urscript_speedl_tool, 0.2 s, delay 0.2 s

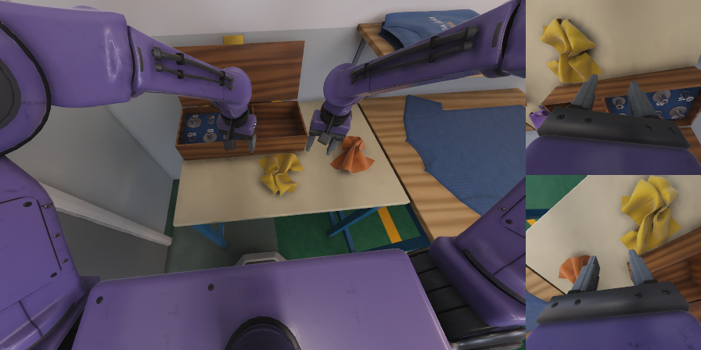R 177 444 353, 0 100 0, -97 0 25, 53. L -66 443 363, 2 100 9, -96 0 26, 56. Base. Head -6 60. Camera 608, 0 87 50, 100 0 0

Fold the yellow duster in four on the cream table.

speedl(in_tool([-0.020, 0.045, 0.155, 0.01, 0.01, 0.28]), a=5) # right
rq_move(129) # right
speedl(in_tool([0.000, 0.000, 0.000, 0.00, 0.00, 0.00]), a=5) # left
rq_move(104) # left
set_base([0.000, 0.000, 0.00])
set_head([0.00, 0.00])
